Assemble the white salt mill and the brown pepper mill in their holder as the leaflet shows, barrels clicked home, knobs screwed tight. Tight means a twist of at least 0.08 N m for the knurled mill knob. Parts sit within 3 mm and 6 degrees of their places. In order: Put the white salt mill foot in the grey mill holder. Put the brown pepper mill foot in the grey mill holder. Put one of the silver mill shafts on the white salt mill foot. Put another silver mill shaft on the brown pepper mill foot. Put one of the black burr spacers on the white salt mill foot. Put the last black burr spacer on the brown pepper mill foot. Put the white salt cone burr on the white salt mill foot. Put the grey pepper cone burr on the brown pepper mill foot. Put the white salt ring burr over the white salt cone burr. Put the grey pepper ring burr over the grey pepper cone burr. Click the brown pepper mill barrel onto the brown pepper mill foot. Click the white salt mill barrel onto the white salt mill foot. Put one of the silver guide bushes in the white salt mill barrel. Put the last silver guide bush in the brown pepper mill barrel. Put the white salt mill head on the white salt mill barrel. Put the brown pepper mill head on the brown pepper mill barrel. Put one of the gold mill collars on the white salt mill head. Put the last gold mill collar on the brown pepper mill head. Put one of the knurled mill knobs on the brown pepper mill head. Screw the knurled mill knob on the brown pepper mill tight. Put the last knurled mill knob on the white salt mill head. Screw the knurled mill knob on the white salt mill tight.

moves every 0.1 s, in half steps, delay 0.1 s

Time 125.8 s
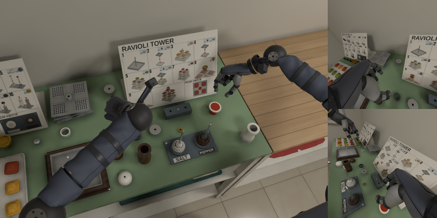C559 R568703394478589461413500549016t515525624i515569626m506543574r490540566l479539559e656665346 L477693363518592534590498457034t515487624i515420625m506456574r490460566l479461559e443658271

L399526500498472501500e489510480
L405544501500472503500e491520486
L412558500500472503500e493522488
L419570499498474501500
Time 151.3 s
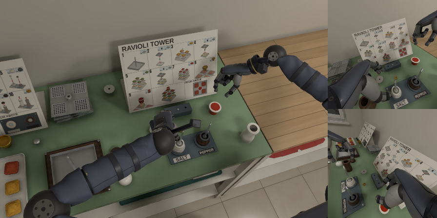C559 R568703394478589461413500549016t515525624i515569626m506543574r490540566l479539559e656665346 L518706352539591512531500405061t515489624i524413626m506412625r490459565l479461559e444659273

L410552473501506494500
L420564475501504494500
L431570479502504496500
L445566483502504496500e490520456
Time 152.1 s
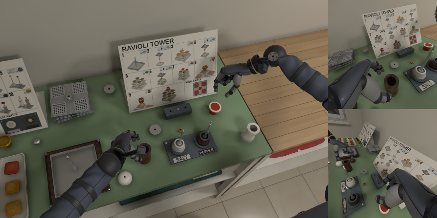C559 R568703394478589461413500549016t515525624i515569626m506543574r490540566l479539559e656665346 L489728343545588511523500403064t515493624i524413626m506413625r490459566l479461560e433670245

hold
hold
hold
hold
L513510503
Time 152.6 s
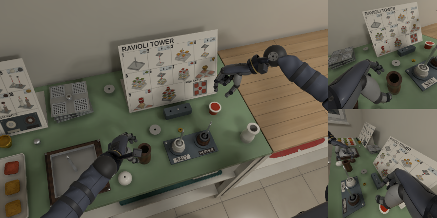C559 R568703394478589461413500549016t515525624i515569626m506543574r490540566l479539559e656665346 L487731343546588511523500403064t515493624i524413626m506413625r490459566l479461560e433671244

L524520504
L528526506
L526528507
L522528505
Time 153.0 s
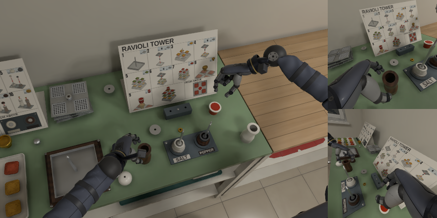C559 R568703394478589461413500549016t515525624i515569626m506543574r490540566l479539559e656665346 L491734344546588511523500403064t515493624i524413626m506413625r490459566l479461560e434673247

L518524503
L511518501
L507514502
L504508502
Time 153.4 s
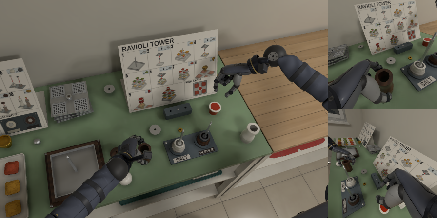C559 R568703394478589461413500549016t515525624i515569626m506543574r490540566l479539559e656665346 L495740344546588511523500403064t515493624i524413626m506413625r490459566l479461560e435676251

hold
hold
hold
Lt500495500i500504500m500505500
hold
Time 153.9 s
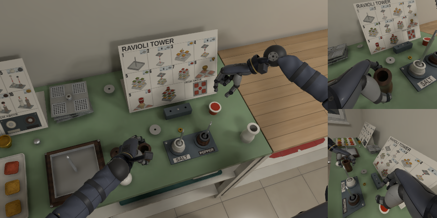C559 R568703394478589461413500549016t515525624i515569626m506543574r490540566l479539559e656665346 L495741345546588511523500403064t515493624i524414626m506414625r490459566l479461560e435677251

Lt500495500i500504500m501505500
Lt500496500i500505500m501505500
Lt500496500i500505500m500505500
Lt500496500i500505500m500505500
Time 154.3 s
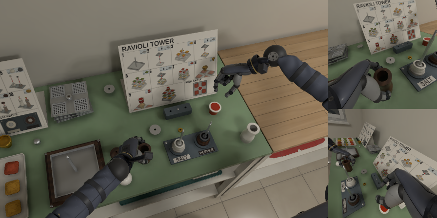C559 R568703394478589461413500549016t515525624i515569626m506543574r490540566l479539559e656665346 L495741345545588511523500403051t515487624i524420626m507421625r490459566l479461560e435677251

Lt500496500i500505500m500505500
Lt500496500i500505500m500505500
Lt500496500i500506500m500505500
Lt500501500i500506500m500501500
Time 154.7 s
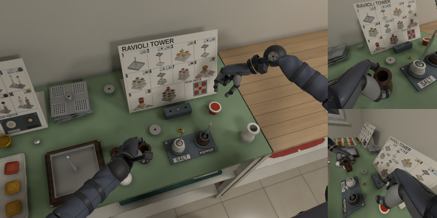C559 R568703394478589461413500549016t515525624i515569626m506543574r490540566l479539559e656665346 L495741345545588511523500403042t515483625i524426626m506426626r490459566l479461560e435677251

Li500506500
Lt501490499i500504499m500505499
Lt502471493i499510497m499513496r500500497l500500498
Lt503465490i498513496m499515495l500500497
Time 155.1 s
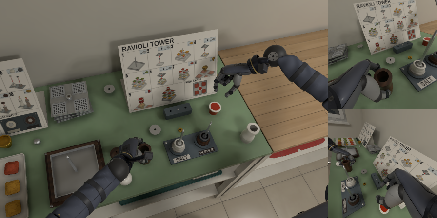C559 R568703394478589461413500549016t515525624i515569626m506543574r490540566l479539559e656665346 L495741345545588511523500403039t515483625i524430626m506428625r490459566l479461560e435677251

L500492500t503468491i498514496r500500497
L500480500t503468490i498517495m500517494r500500497l501500497
L503466503502502499500t502467490r500500497
L508454509500506500500r500500497l501499498e499468508
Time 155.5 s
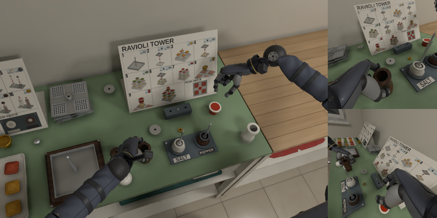C559 R568703394478589461413500549016t515525624i515569626m506543574r490540566l479539559e656665346 L495738345546588511523500403037t515481624i524429625m506428625r490460562l479461556e435676251

L518444519500514500500t503465489i498518495m499518494r500500497l500500498
L528436534500522500500t504463487m499519493l500500498
L537432545500528500500t504462487i497519495r500499497l500500498
L542424551500532500500t504460485i497520494m499520492
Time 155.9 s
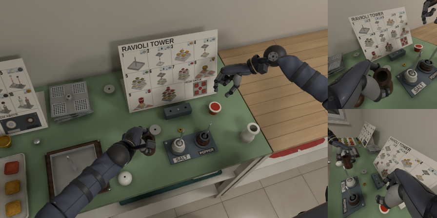C559 R568703394478589461413500549016t515525624i515569626m506543574r490540566l479539559e656665346 L500725350547588505511500401036t515481624i524430625m506428625r490460559l479461553e436669256

L545418551500534500500t505457483i497522493m499522491l500499499
L546416550500534500500r499499499
L548418549500536500500l500499499
L551420546500536500500r499499499l500499499
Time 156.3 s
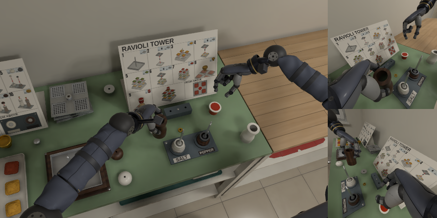C559 R568703394478589461413500549016t515525624i515569626m506543574r490540566l479539559e656665346 L510708361546588493486500401036t515480624i523429626m506428625r490458557l479460552e441663269

L559430540500536500500
L568442532502536499500
L581456519502536499500e556488565
L593470506500536500500e560486560
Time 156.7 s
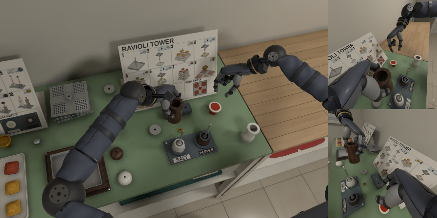C559 R568703394478589461413500549016t515525624i515569626m506543574r490540566l479539559e656665346 L523694368543588481459500409036t515480624i523429626m506428625r490458556l478459551e452661285

L603480496500536500500
L608492489500534500500
L602504486500532500500
L591516485500528500500
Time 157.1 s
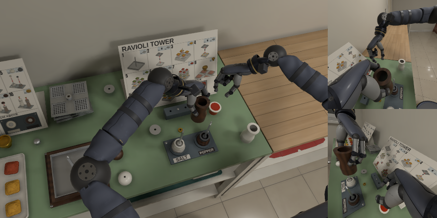C559 R568703394478589461413500549016t515525624i515569626m506543574r490540566l479539559e656666346 L545691367536588470436500423036t515480624i523429626m506428625r490458556l478459551e465660297

L564542489502520499500e537520526
L529576494502510499500e516534513
L503596497
L496598498
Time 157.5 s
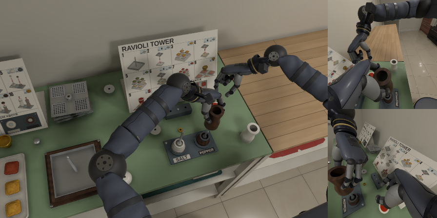C559 R568703394478589461413500549016t515525624i515569626m506543574r490540566l479539559e656665346 L556703365532588466427500432036t515480624i523429626m506428625r490458556l478459551e474665303

L497582503
L500570500
L502554499
L502542499e503514500
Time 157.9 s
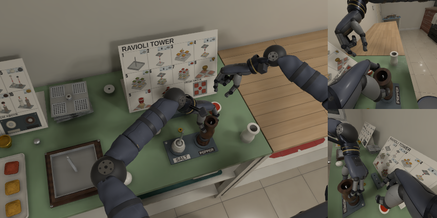C559 R568703394478589461413500549016t515525624i515569626m506543574r490540566l479539559e656665346 L556720365532588466427500432036t515480624i523429626m506428625r490458556l478459551e474676303

L500526500e503508500
L497510500e500504500
hold
hold
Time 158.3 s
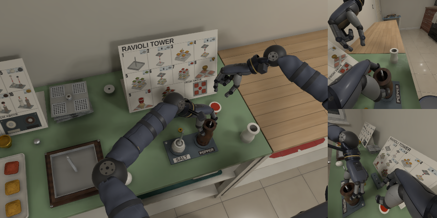C559 R568703394478589461413500549016t515525624i515569626m506543574r490540566l479539559e656665346 L556725365532588466427500431036t515480624i523429626m506428625r490458556l478459551e474679303

hold
Lt503457483i498523492r500499500l500499500
hold
L502502499504500502500
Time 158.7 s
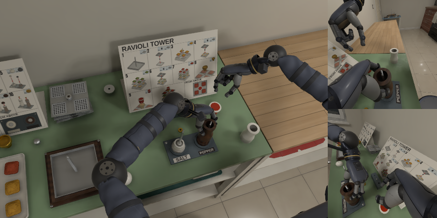C559 R568703394478589461413500549016t515525624i515569626m506543574r490540566l479539559e656665346 L556725365532588466427500431036t514480624i524430625m506428625r490457556l478458551e474679303

L504506499507500502500
L503508500
L500508500501500502500
L500508500
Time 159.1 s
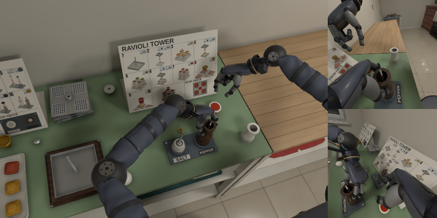C559 R568703394478589461413500549016t515525624i515569626m506543574r490540566l479539559e656665346 L556726365531590469427501431036t513480624i525430625m506428625r490457556l478458551e474679303

L500508500t507457483i496522493
L499506498
hold
hold
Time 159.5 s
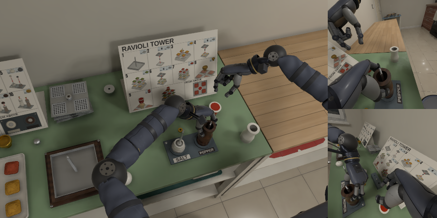C559 R568703394478589461413500549016t515525624i515569626m506543574r490540566l479539559e656665346 L556728365531590469427501431036t515480624i523430625m506428625r490457556l478458551e474680303

hold
L500506500
L502512499501500502500
L502514499
L500514497
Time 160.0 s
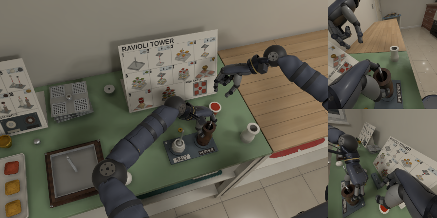C559 R568703394478589461413500549016t515525624i515569626m506543574r490540566l479539559e656665346 L556729365530590469427501431036t515480624i523430625m506428625r490457556l478458551e474680303

L499514498
L500514500
L500516500
L499520498
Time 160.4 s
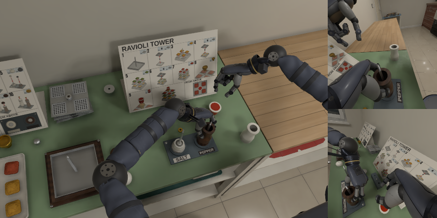C559 R568703394478589461413500549016t515525624i515569626m506543574r490540566l479539559e656665346 L556731365530590470427501431036t515480624i523429626m506428625r490457556l478458551e474682302

L500522500
L499524498
L499528498t502457483
L499530498
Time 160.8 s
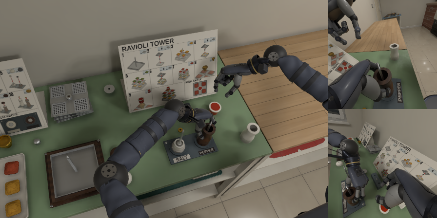C559 R568703393478589461413500549016t515525624i515569626m506543574r490540566l479539559e656665346 L556733365531590470427502431036t517480624i523429626m506429625r490457556l478458551e475683302

Lt503457483
hold
hold
L499512498t501466489i498517495m500516494
L500502500t500488498i500506499m500506499
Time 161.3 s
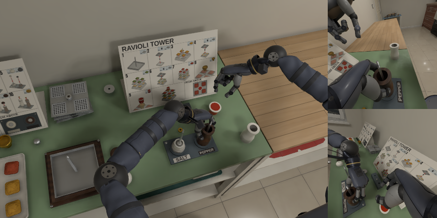C559 R568703393478589461413500549016t515525624i515569626m506543574r490540566l479539559e656665346 L556734365531590470427502431036t517481624i523430625m506429625r490457556l478458551e475684302

L500500500t500501500i500499500m500499500
Lt500502500i500498500m500498500
Lt500502500i499497500m500496500
Lt500503500i500496500m500496500
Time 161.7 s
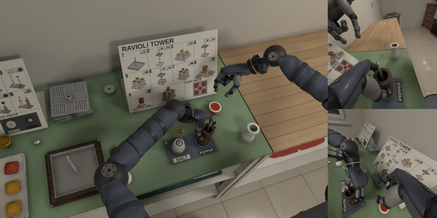C559 R568703394478589460413500549016t515525624i515569626m506543574r490540566l479539559e656665346 L556734365530590469427501432041t517483625i524428626m506427625r490457556l478458551e475684302

Lt499510500i500489500m500488500r500502503l501502503
L500498500t499510500i500488500m500488500r500502506l501503504
L497490505t498507500m500492500r500500505l500501503
L490480510t499502500r500500503l500500502e501482504
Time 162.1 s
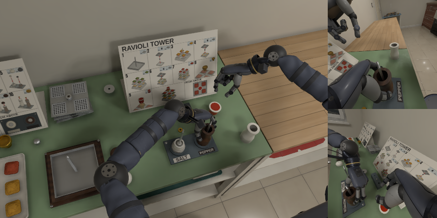C559 R568703394478589461413500549016t515525624i515569626m506543574r490540566l479539559e656665346 L556734365530590469427501432060t516492625i523417626m506416625r490459559l478460554e475683302

L484472516r500500502l500500502
L481466521r500500502
L476458525r500500502l500500502
L473454527r500500502
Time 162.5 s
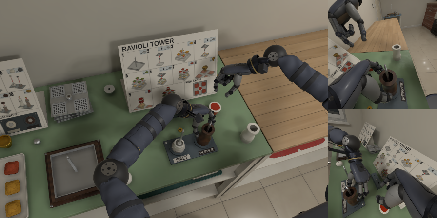C559 R568703394478589461413500549016t515525624i515569626m506543574r490540566l479539559e656665346 L553728368530590470427501431065t515494625i523414626m506414625r490459563l478460556e475680303

L475458526l501500502
L481468521r500501501
L490482510r500501501
Lr500501501l500501501
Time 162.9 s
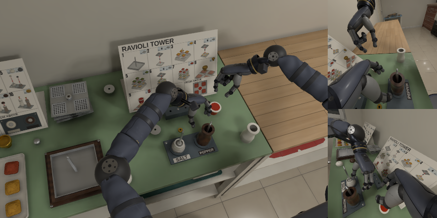C559 R568703394478589461413500549016t515525624i515569626m506543574r490540566l479539559e656665346 L548720374530590469427501431065t515494625i523414626m506414625r490459565l478460558e476676304

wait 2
Rt500499500i500502500m500500501
Rt500491502i500511502m499501512
Rt500478502i504524502m499512533
Rt500469499i504526499m498542546
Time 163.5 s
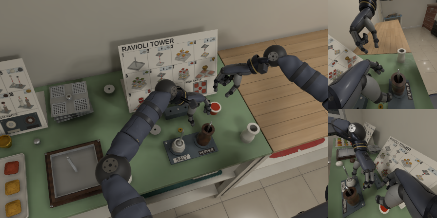C559 R568703394478589461413500549020t515523625i515573626m506543577r490540566l479539559e656665346 L548719374530590469427501432065t515494625i523414626m506414625r490460566l478461559e476676305

Rt500472497i507523497m500554537
Ri506513497m501546516
Rm502526501
Rm501511499
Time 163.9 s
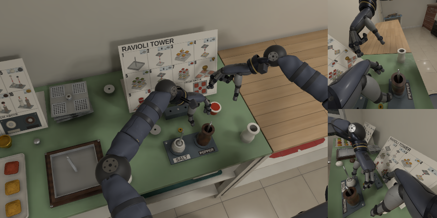C559 R568703394478589461413500549093t515490623i522602626m505595626r490540566l479539559e656665346 L548719374530590469427501432065t515494625i523414626m506414625r490460566l478461559e476676305

hold
hold
hold
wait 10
R516508507500498500500t500510502i500493501m500495500 L478498502500496500500
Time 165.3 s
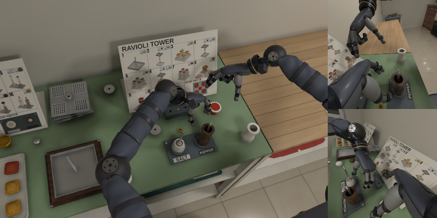C559 R568703394478589461413500549096t515488623i524606624m506606625r490540566l479539559e656665346 L548719374530590469427501431065t515494625i523414626m506414625r490460566l478461559e476676305

R534516516t500517502i500486501m500488500 L456498503500490500500
R552524522500496500500t500516501i500486501m500488500 L433496506500486500500e461494478
R563532523500494500500t500510500i500489500m500488500 L419494505499484498500e457490476
R576542517498494501500t500503500i500496500m500495500 L403492502497480500500
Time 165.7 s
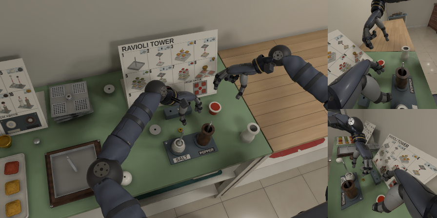C559 R576707397479589460412500547073t515505625i524591626m506594625r490540566l479539559e657667345 L537718375532590472433501426065t515494625i523414626m506414625r490460566l478461559e471676302

R583550504498494501500t500501500i500497500m500495500 L397494491497478500500
R582552480499492498500t500504500i500501500m500499500 L399494472499476498500
R574552460499492498500t500508500i500498500m500498500r500500498l500500499 L407496452499476498500e422494424
R561550445500492500500t500500499i500500499r499500500l500500501 L417496434500476500500e421488410
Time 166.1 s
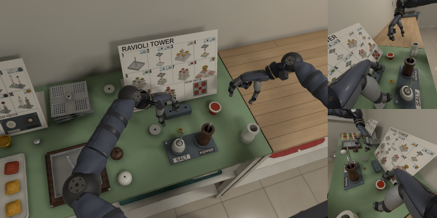C559 R594718396481589458409500542065t515508625i524588626m506589625r490540566l479539559e664672341 L516717372538590477446500416065t515494625i523414626m506414625r490460566l478461559e458675291

R553546438498494501500t500503500i500496500m500496500r500500499l500500499 L430496421500478500500e426488400
R544540443498494501500t500496500i501500500m500498500r500500501l500500501 L441500419497480500500e438488403
R534534454i500501500 L452500426497482500500e452490410
R525526464499498498500 L462500441499486498500e466494427
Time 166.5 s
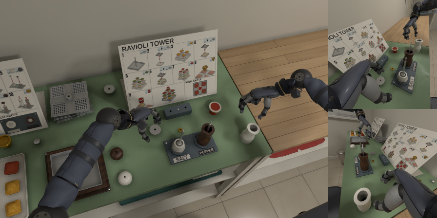C559 R604727384482588457408500538061t515509625i524586625m506586625r490540566l479539559e676675332 L501717355541590483461500408065t515494625i523414626m506414625r490460566l478461559e442672271

R520518474499498498500 L471500459499490498500
R511510485 L485500479
hold
R501502502
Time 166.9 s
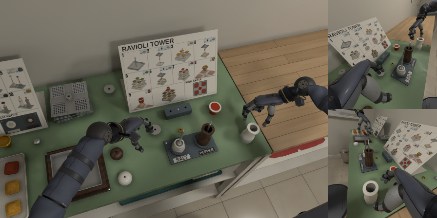C559 R608730379483588457407500537064t515507625i524587625m506586625r490540566l479539560e680675328 L496716348543589485467500406065t515494625i523414626m506414625r490460566l478461559e437671259

hold
R499502498
R494510487 L499500498
R492520478
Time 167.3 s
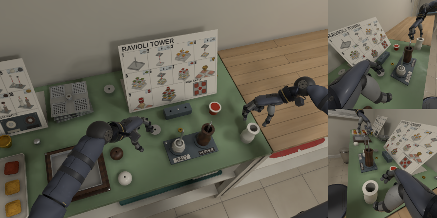C559 R608731379483588456407500537064t515507625i524587625m506586625r490540566l479539560e680675328 L496716348543589485467500406065t515494625i523414626m506414625r490460566l478461559e437671259

R490526475
R490528475
R492528478
R494524484501500502500
